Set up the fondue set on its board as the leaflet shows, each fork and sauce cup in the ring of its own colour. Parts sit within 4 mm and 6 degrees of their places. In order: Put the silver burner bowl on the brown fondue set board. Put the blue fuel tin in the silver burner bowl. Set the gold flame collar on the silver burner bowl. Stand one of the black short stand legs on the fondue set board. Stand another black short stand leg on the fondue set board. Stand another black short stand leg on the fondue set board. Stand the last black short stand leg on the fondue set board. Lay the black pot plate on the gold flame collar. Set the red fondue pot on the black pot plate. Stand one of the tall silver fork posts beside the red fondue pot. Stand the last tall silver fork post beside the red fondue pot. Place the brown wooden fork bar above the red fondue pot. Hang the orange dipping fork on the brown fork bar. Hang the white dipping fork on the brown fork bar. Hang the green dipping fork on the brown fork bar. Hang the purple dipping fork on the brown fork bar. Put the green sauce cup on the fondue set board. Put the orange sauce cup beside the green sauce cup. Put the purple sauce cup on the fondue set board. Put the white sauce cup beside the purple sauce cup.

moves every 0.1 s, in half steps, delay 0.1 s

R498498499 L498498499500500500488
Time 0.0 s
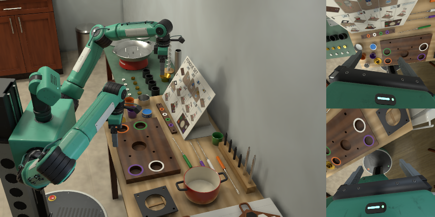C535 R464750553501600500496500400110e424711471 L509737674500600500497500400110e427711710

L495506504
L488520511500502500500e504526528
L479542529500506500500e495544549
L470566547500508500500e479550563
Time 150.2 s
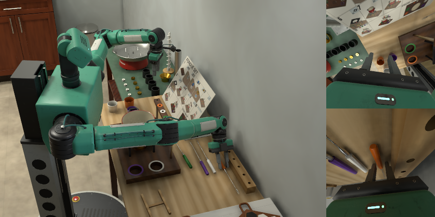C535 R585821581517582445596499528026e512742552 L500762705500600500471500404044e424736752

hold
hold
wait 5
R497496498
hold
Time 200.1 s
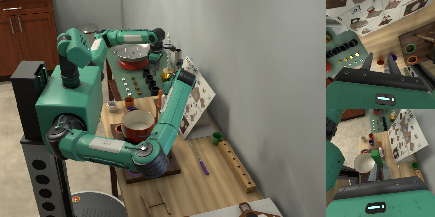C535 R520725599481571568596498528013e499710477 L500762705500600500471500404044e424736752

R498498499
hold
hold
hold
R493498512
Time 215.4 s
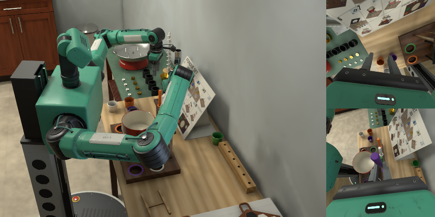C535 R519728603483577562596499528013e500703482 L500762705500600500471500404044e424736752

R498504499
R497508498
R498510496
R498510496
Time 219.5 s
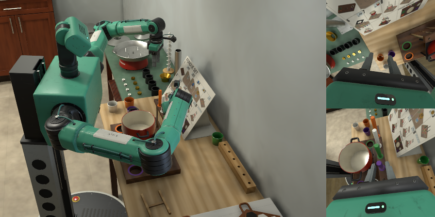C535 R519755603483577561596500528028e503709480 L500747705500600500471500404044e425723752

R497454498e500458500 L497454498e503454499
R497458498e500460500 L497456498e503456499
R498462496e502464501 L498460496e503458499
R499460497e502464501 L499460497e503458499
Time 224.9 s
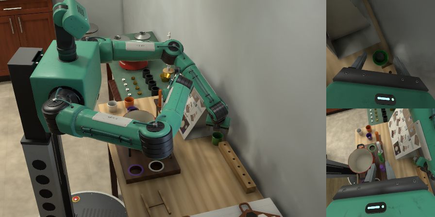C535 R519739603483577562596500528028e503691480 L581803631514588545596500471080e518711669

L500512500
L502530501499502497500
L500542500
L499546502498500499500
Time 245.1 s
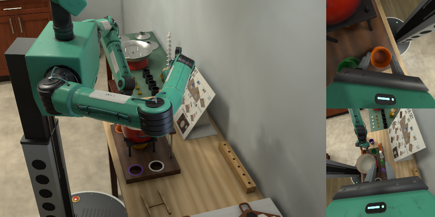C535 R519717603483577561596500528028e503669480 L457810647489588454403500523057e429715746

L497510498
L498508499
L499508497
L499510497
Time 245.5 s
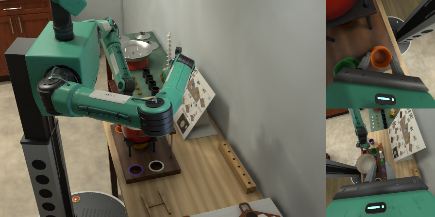C535 R519717603483577561596500528028e503669480 L457812647489588454403500523057e429716745

hold
L498498499
hold
hold
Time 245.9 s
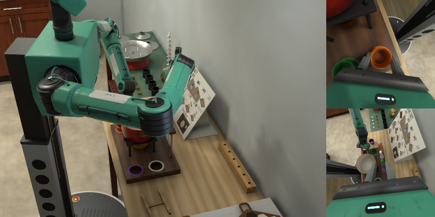C535 R519717603483577561596500528028e503669480 L457813647489588454403500523057e429717745

hold
hold
hold
R496502488502492494500 L498498499501500498513
R492506476503480488500 L498496499
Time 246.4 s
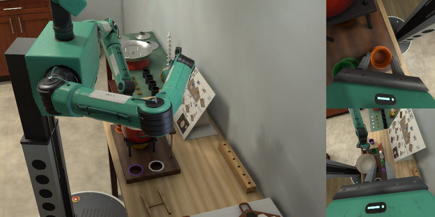C535 R519717603482577561596499529028e503669480 L457813647489588454403500523061e429717745

R487512461503464481500 L498484499
R484516447504452472500 L498466499
R481520441504444467500 L499446509500510500500
R480520438504442467500 L502434523500520500510
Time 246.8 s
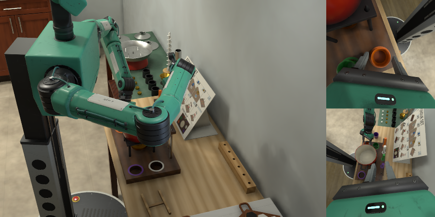C535 R517720594478579557582482555028e501674475 L457808647489588455403500524070e429715746

R483522437502442466500 L509450546500528500500
R483522437503442464500 L514474568500534500500
R483520440505442465500 L517494582499536502500
R483522440504442467500 L520506588499536502500
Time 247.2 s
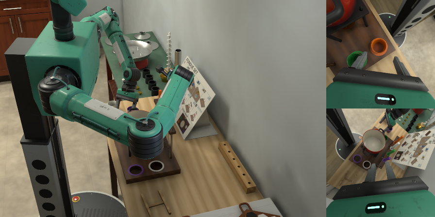C535 R513725581476584549544464583028e496679467 L459800659479589458411500545080e430702749

R484522438502442466500 L522510589500536500500
R486520437503442464500e470506465 L519510585501534498500
R486522437504442467500e467504463 L515508571501528498500
R484522438504442467500 L510504551500522500500
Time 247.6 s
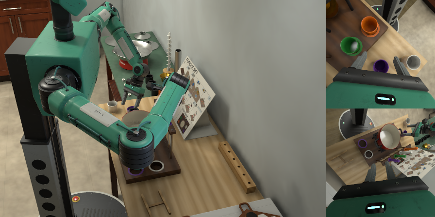C535 R510730567478589541494457590028e490682459 L464802678469589465425500566080e429696750

R484520438504442467500 L507502530502514501500
R486520439505440465500 L504500517
R486522439503440464500 L500500504500502500500
R484522438502442466500
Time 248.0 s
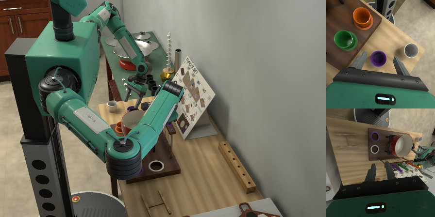C535 R508735554484592535446462575028e481684451 L466803685466589468431500573080e429696750

R484520438504440472500
R483520440503438476500e452502467
R483520440500436481500
R483520440498434485500
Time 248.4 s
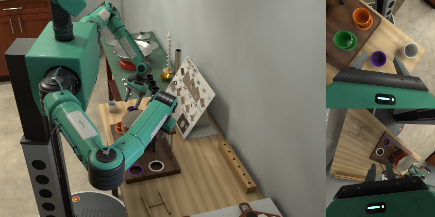C535 R504740541488594531412476541028e470686442 L465803685466588468431500573080e429696750

R483520440499434487500
R483520437499434487500
R483520437499434487500
R482522439497434486500e464496482
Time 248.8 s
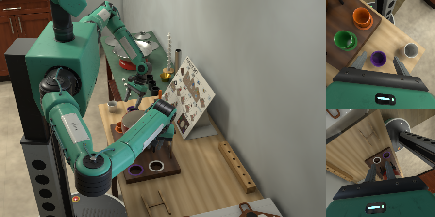C535 R501745528484596523401485494028e461687438 L465803685466588468431500573080e429696750

R484520438497434486500
R486520439497434486500
R484522438499432487500
R483520440499432487500
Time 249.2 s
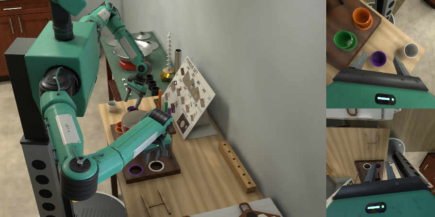C535 R498750514485598513415494447028e452687434 L465803685466588468431500573080e430696750

R486520439497434486500
R486520439497434486500
R486520439499434487500
R487520442499434487500
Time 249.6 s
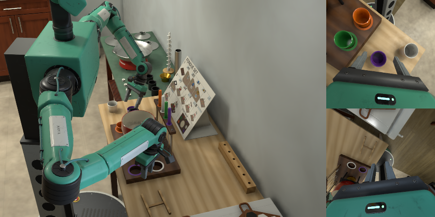C535 R495754501490599505451500413028e441687430 L465803685466588468431500573080e429696750

R487520442497436486500
R488518448497440486500
R491512459499452490500
R493508474499470494500
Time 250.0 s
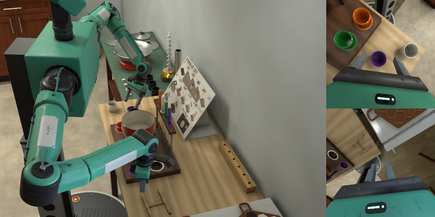C535 R493759489498600501496501400028e428686427 L465803685466588468431500573080e430696750

R497504489499486497500
R498500496 L499500502
hold
hold
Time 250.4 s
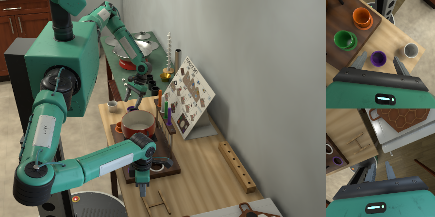C535 R493759486500600500505500400028e424685427 L465803685466588468431500573080e430696750

hold
hold
R499500502
hold
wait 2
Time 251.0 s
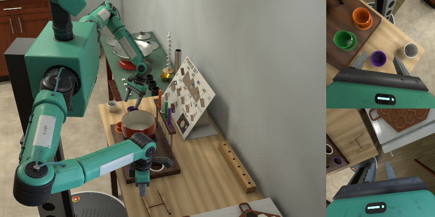C535 R493759487500600500505500400028e424685427 L465803685466588468431500573080e429696750

L502514501501500498500
L504532500
L504546500
L502552501499502497500
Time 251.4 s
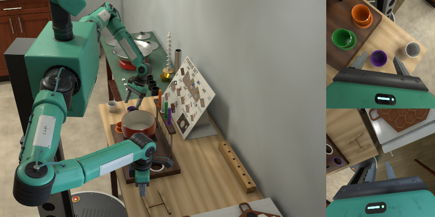C535 R492759487500600500505500400028e424685427 L466806685466589468431500573080e430698750

L500538500
L498520499
hold
R497500501
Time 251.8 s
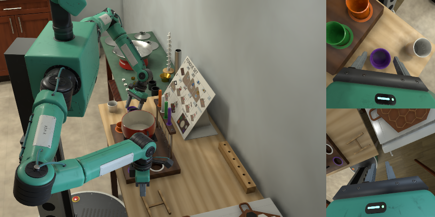C535 R493759487500600500505500400028e424685427 L466815685467589468432501573080e431704748

L499498502500500500473
hold
hold
hold
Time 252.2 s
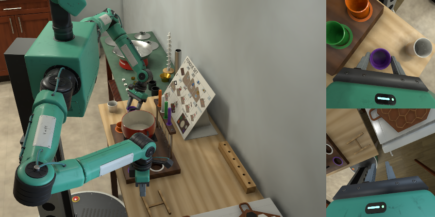C535 R493760487500600500505500400028e424685427 L466815685467589468432501573057e431705748

hold
L498500499500500500495
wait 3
Le512492500
Le519488500
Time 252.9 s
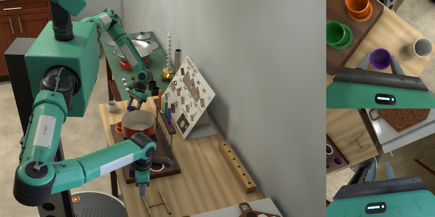C535 R492760487500600500505500400028e424685427 L466815685467589468432501573057e431705748

Le519488500
Le516488501
Le516486501
hold
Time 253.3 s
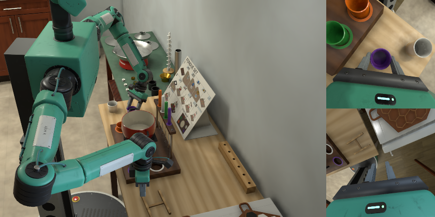C535 R493760487500600500505500400028e424685427 L466815685467589468432501573057e435702749

Le517490499
Le522484499
hold
Le515492498
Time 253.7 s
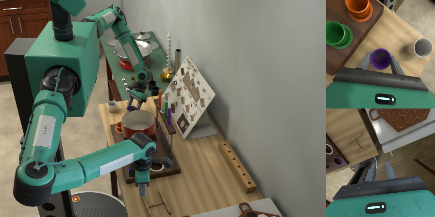C535 R492760487500600500505500400028e424685427 L466815685467589468432501573057e439699748

R497498501 Le520486498
Le520486498
Le518490497
Le521488497
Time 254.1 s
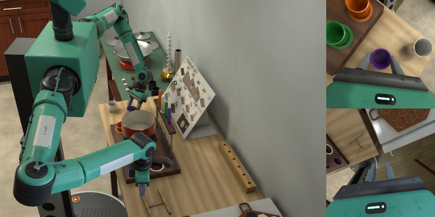C535 R492760487500600500505500400028e424685427 L467815685467589468432500573057e442697748

Le524486496
Le525488494
Le525486494
Le529486492
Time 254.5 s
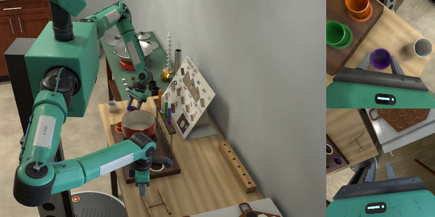C535 R492760487500600500505500400028e424685427 L467815685467589469432500573057e447694747

L498500499e531484491
Le537478490
hold
hold
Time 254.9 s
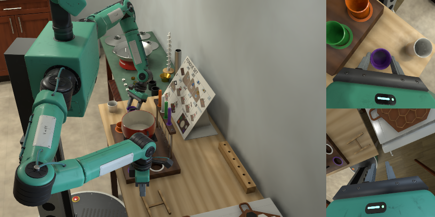C535 R492760487500600500505500400028e424685427 L467815685467589469432501573057e453690746

L497500501500498500500
hold
hold
L497496501
L496482500500502500500
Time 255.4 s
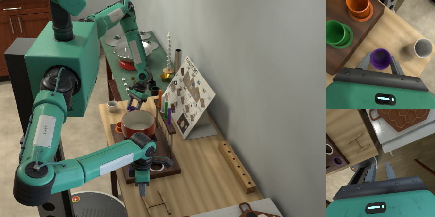C535 R492760487500600500505500400028e424685427 L467815685467589468431501573057e454689745

L491462499500506500500e460490515
L486434496500512500500e427492522
L480408490500518500500e411492522
L482396477500524500500e428492514
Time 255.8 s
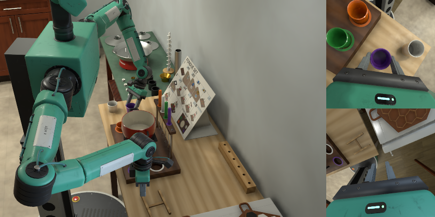C535 R493760487500600500505500400028e424685427 L465807685465589470435500576057e444688748

L487398461500528500500e464494505
L493406444499530502500e503498499
L500412432499530502500
L503422424500532500500
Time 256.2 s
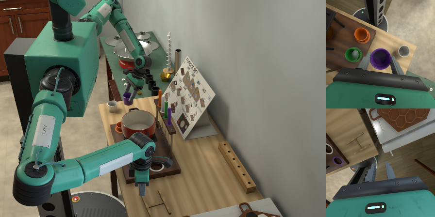C535 R492759487500600500505500400028e424685427 L462785677461589478451500587057e435687751

L504430418500532500500
L508436413499530502500
L511440408499530502500e635494448
L515446405499530502500
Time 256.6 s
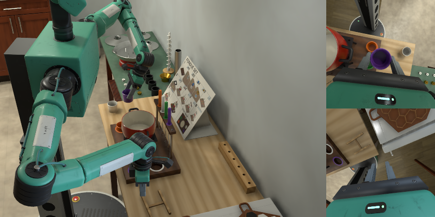C535 R492760487500600500505500400028e424685427 L464770660456589488473500596057e453687746

L516450404500530500500
L515452405500530500500
L515452405500530500500
L516454404499528502500e612480386
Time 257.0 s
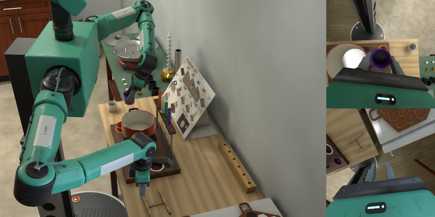C535 R493760487500600500505500400028e424685427 L468758639455589499496499600057e483685729

L517454405499530502500
L519456403498530499500
L519460403498532499500
L519466403500534500500e561486369
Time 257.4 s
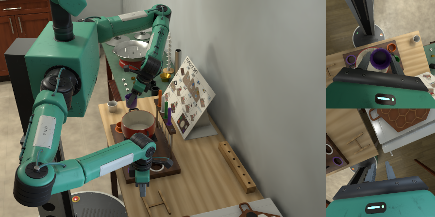C535 R493760487500600500505500400028e424685427 L472749617455589509519499598057e506681703

L518474400500536500500e552484365
L518486400500538500500e540492362
L518498400500542500500e529504364
Re504498500 L517522405498546499500e514518365
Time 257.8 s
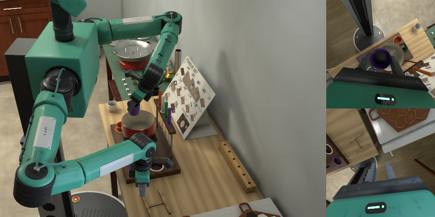C535 R493760486500600500505500400028e424685427 L477743595459589522545499589057e517678673

L516546411498548499500e509528369
L511570429498548499500e498542387
L509588449500544500500e492550408
L504600467500538500500e488556429
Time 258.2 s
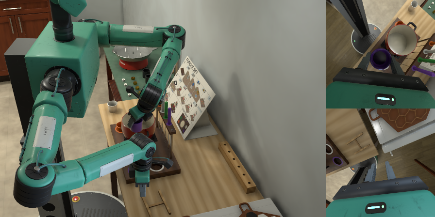C535 R492760486500600500505500400028e424685427 L480752575469588535573499568057e519684645

L502608482498534499500e486558447
L499610494498530499500e485558460
L496614502498526499500e484560466
L495612508498524499500e483560475
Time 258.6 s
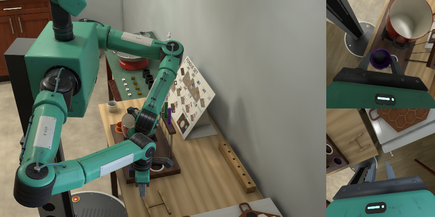C535 R492760487500600500505500400028e424685427 L481775570479588542589499546057e517696631

L494606513498520499500e482556479
L493590515498516499500
L496568514498512499500
L496544510
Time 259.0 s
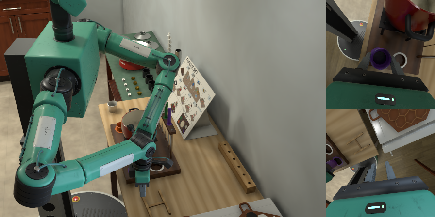C535 R492760487500600500505500400028e424685427 L480798571486588545595499532057e513708627

L498522503500502500500
hold
hold
L499498502
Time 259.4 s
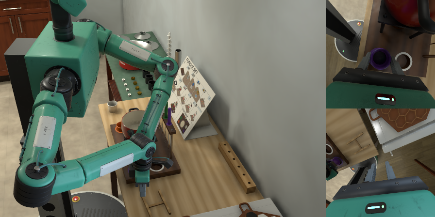C535 R492760487500600500505500400028e424685427 L480805572487588545596499529057e512712626

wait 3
L498496503
L500496504
hold
hold
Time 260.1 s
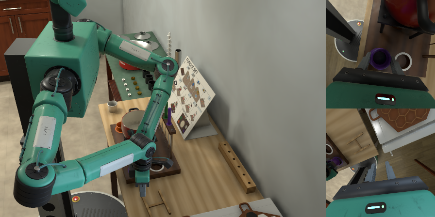C535 R492760487500600500505500400028e424685427 L480804573487588545596499529057e512712626

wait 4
L497500501
L494504501
L492508502
L491510499497500501500
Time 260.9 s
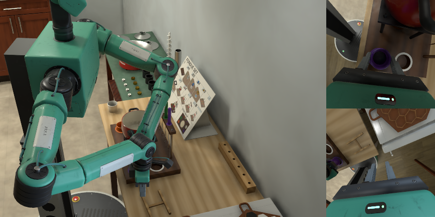C535 R492760487500600500505500400028e424685427 L480805573487588545596499529057e511712626

L493508500
L496508502
L499510502
L499510502e494516501
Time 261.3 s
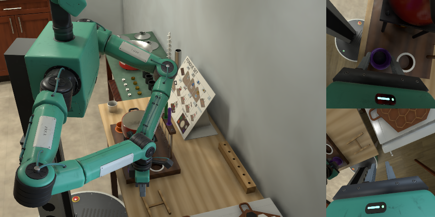C535 R492760487500600500505500400028e424685427 L479808572487589544596500529057e511714626

L496510502e493520503
L496510502e495516504
L499510502e494516501
L499510502e493518503
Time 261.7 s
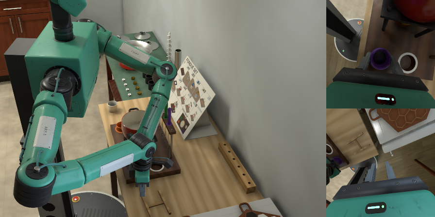C535 R492760487500600500505500400028e424685427 L479810572487589544596500529057e510717627

L499508502e493516503
L499510502e496510500
L499510502
L499508502
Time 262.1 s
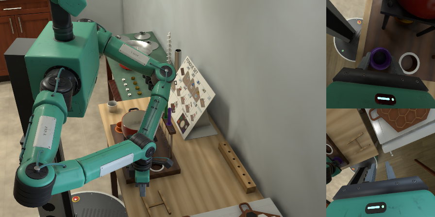C535 R492760487500600500505500400028e424685427 L479813572487589544596500529057e509721627

hold
L499498502
hold
hold
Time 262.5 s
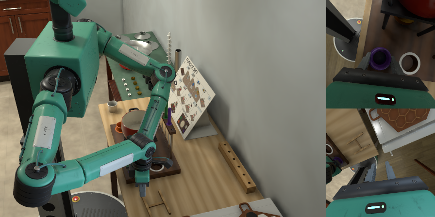C535 R492760487500600500505500400028e424685427 L479813572487589544596500529057e509721627

hold
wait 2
L499498502500500500513
hold
hold
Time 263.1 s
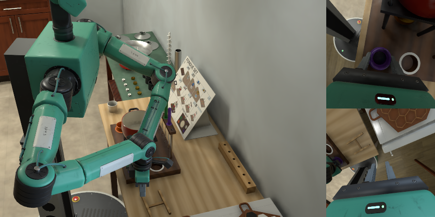C535 R492760487500600500505500400028e424685427 L479813572487589544596500529063e509721627

hold
hold
L496486502
L497468501
L499442502
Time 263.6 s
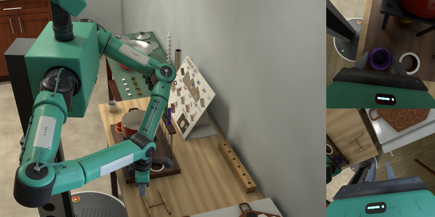C535 R492760487500600500505500400028e424685427 L479812572487589544596500529070e509720628

L498420503
L499424502
L499446502
L496472502
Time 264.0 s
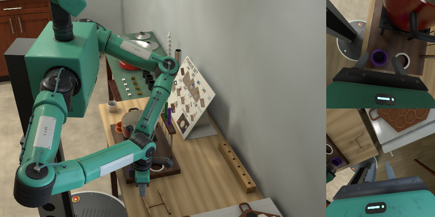C535 R492760487500600500505500400028e424685427 L479798572487589544596500529070e512713630

hold
L499498502
hold
hold
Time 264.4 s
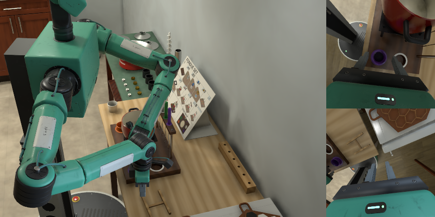C535 R492760487500600500505500400028e424685427 L479794572487589544596500529070e513711630

B493500500
B478500500
B464500500
B459500500
